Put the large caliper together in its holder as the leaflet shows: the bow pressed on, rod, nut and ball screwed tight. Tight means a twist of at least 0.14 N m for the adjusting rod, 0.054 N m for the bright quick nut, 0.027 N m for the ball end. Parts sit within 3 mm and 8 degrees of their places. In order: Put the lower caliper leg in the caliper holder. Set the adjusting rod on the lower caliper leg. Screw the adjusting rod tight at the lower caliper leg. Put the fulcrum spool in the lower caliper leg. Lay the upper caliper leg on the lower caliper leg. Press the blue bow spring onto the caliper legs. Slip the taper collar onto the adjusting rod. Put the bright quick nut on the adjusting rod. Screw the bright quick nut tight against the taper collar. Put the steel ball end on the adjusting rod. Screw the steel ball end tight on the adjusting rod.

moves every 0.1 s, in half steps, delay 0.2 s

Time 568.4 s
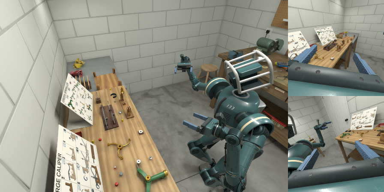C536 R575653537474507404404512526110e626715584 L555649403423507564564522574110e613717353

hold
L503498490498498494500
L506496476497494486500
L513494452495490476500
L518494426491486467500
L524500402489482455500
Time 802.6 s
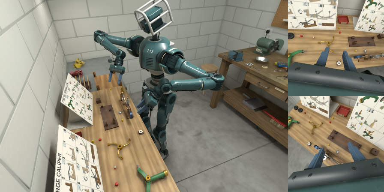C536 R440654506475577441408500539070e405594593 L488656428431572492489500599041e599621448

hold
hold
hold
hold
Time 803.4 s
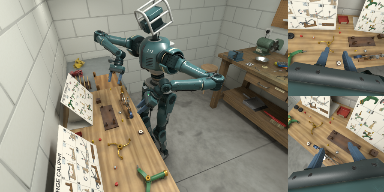C536 R440654506475577441408500540070e405594593 L488656428431572492489500599041e599621448

hold
hold
hold
hold
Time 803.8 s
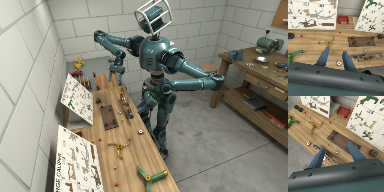C536 R440654506475577441408500540070e405594593 L488656428431572492489500599041e599621448

done
